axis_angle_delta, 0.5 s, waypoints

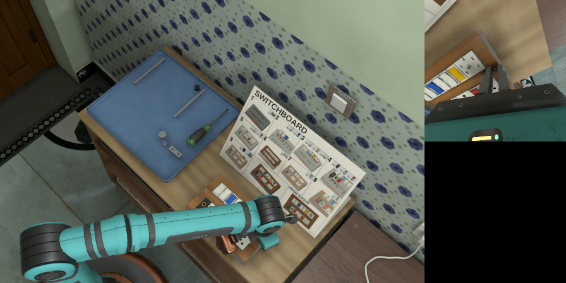R 472 -360 62, 0 0 -100, -47 -88 0, 12. Camera 33 -493 1500, 39 27 -88, 58 -82 0

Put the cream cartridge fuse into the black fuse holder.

position: 1.3 5.6 2.7; rotation: -0.01 -0.02 1.00 7.8
